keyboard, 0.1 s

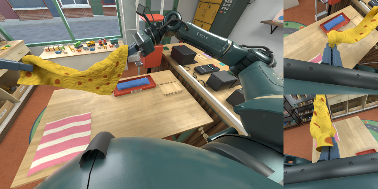R -79 175 362, -88 43 -21, -24 -1 97, 2. L -351 157 254, 40 64 65, 85 0 -52, 2. Base. Head -20 48. Camera 1360, 0 74 67, 100 0 0

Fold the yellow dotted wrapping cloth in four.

R> a4 r11 s2 i1 l3 x2 L> a3 f5 s1 x2
